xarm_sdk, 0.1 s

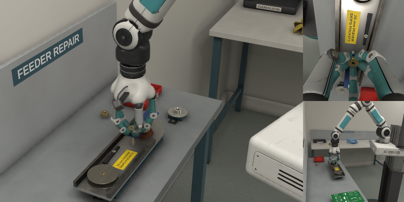R 533 137 87, 0 0 -100, 89 -45 1, 20, tips 0 -18 146, 17 -5 147, 10 15 146, -11 14 146, -17 -5 147. Base. Camera -178 808 725, 60 -62 -50, -71 -70 2
arm.set_servo_cartesian([532.5, 137.0, 87.1, 179.7, 0.1, 63.0])
arm.set_gripper_position(106)
arm.move_thumb(0.0, -18.1, 146.0)
arm.move_index(16.9, -4.8, 146.8)
arm.move_middle(10.1, 14.7, 146.0)
arm.move_ring(-10.8, 13.8, 145.9)
arm.move_little(-17.1, -5.4, 146.5)
base.move(0.0, 0.0, 0.0)

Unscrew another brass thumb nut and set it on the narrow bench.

arm.set_servo_cartesian([532.5, 136.7, 87.1, 179.7, 0.1, 88.7])
arm.set_gripper_position(25)
arm.move_thumb(0.0, -9.9, 141.6)
arm.move_index(3.1, -1.3, 139.4)
arm.move_middle(3.7, 5.1, 139.9)
arm.move_ring(-3.4, 4.7, 139.4)
arm.move_little(-5.2, -1.3, 139.8)
